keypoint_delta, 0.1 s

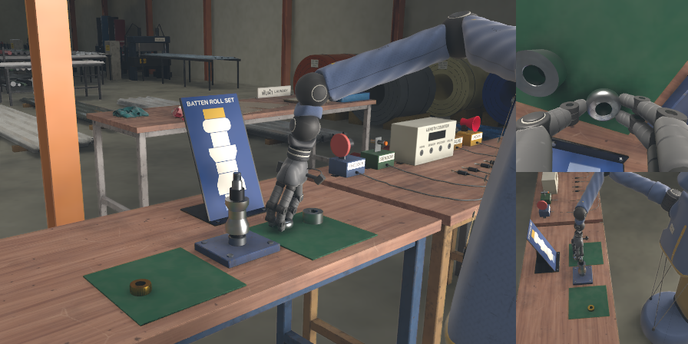R 73 484 1347, -19 98 6, -48 -4 -87, 47, tips 0 -35 176, 15 36 178, -15 34 177. Base. Camera 508, 0 25 97, 100 -1 0

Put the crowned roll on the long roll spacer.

R500499499493499487507500514t500519495i500483496m500486497 B500500500
